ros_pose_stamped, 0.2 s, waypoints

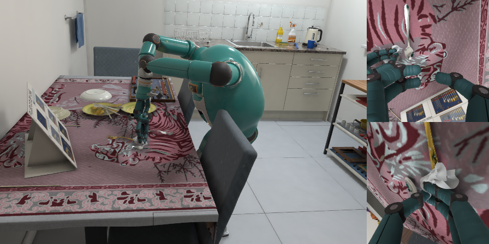R 486 193 21, 16 56 -81, -57 -62 -54, 0, tips 0 -5 145, 12 2 146, -12 3 148. L 515 309 184, 14 2 -99, 51 86 9, 21, tips 0 20 130, 12 -18 130, -12 -18 130. Base. Camera 744 1532 690, -30 -87 -38, -95 31 6
right_pose: {position: {x: 0.4858, y: 0.1933, z: 0.0210}, orientation: {x: -0.900, y: 0.310, z: 0.016, w: 0.306}}
right_gripper: {position: 0.0000}
right_thumb: {thumb_x: 0.0000, thumb_y: -0.0049, thumb_z: 0.1454}
right_index: {index_x: 0.0115, index_y: 0.0020, index_z: 0.1464}
right_middle: {middle_x: -0.0115, middle_y: 0.0031, middle_z: 0.1481}
left_pose: {position: {x: 0.5153, y: 0.3091, z: 0.1842}, orientation: {x: 0.267, y: 0.961, z: 0.028, w: 0.064}}
left_gripper: {position: 0.0214}
left_thumb: {thumb_x: 0.0000, thumb_y: 0.0202, thumb_z: 0.1297}
left_index: {index_x: 0.0115, index_y: -0.0184, index_z: 0.1303}
left_middle: {middle_x: -0.0115, middle_y: -0.0183, middle_z: 0.1303}
base: {forward: 0.0000, left: 0.0000, turn_left: 0.000}

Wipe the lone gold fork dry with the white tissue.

right_pose: {position: {x: 0.5099, y: 0.1756, z: 0.0144}, orientation: {x: -0.901, y: 0.309, z: 0.016, w: 0.304}}
right_thumb: {thumb_x: 0.0000, thumb_y: 0.0181, thumb_z: 0.1319}
right_index: {index_x: 0.0115, index_y: -0.0146, index_z: 0.1373}
right_middle: {middle_x: -0.0115, middle_y: -0.0179, middle_z: 0.1366}
left_pose: {position: {x: 0.5159, y: 0.3089, z: 0.1840}, orientation: {x: 0.267, y: 0.961, z: 0.028, w: 0.064}}
left_gripper: {position: 0.0215}
left_thumb: {thumb_x: 0.0000, thumb_y: 0.0207, thumb_z: 0.1297}
left_index: {index_x: 0.0115, index_y: -0.0185, index_z: 0.1302}
left_middle: {middle_x: -0.0115, middle_y: -0.0184, middle_z: 0.1303}
base: {forward: 0.0001, left: 0.0000, turn_left: 0.000}
